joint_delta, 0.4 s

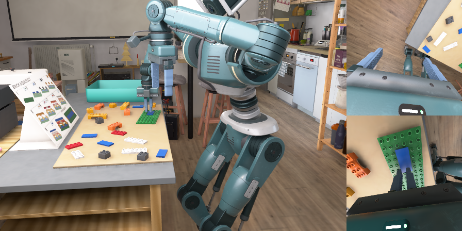R joints -22 126 -29 128 -90 28 -29, 259 -416 43, 0 1 -100, -91 42 0, 12. L joints 114 60 -91 110 -72 104 -128, 401 272 304, 1 -1 -100, 0 -100 1, 110. Torso joints 385. Base. Camera 671 1127 487, -32 -90 -29, -94 34 -2

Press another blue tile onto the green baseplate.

R529417568508463626546500 L497502498502497497499500 T503 B500500500
